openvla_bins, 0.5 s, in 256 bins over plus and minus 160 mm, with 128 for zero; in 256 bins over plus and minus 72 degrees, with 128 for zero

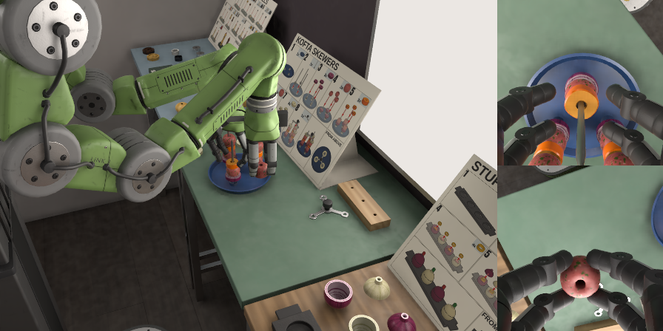R 26 3 1004, 0 80 60, -8 -59 80, 11, tips 18 -13 145, 18 13 145, -18 13 145, -18 -13 145. L -41 -25 1204, 2 81 59, -91 -23 34, 42, tips 19 29 147, 18 -29 147, -18 -29 147, -18 29 147. Base. Camera 795, -1 -80 -59

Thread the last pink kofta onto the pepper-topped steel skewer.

125 122 133 128 128 128 0 128 128 128 128 128 128 128 128 128 128 128 128 93 74 102 128 132 131 85 128 128 128 128 128 128 128 128 128 128 128 128 128 128 128
